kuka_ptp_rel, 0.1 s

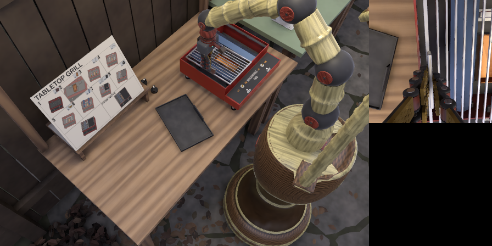R joints 16 10 32 93 -3 47 0, 546 -153 996, -5 -3 -100, -23 -97 4, 6. Torso joints 247. Base. Camera 184 794 2218, 23 -44 -87, -89 -45 0

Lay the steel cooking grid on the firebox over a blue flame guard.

PTP_REL {A1 -0.09, A2 0.49, A3 -0.17, A4 -0.52, A5 0.22, A6 0.40, A7 -0.07}
GRIP(0.5)
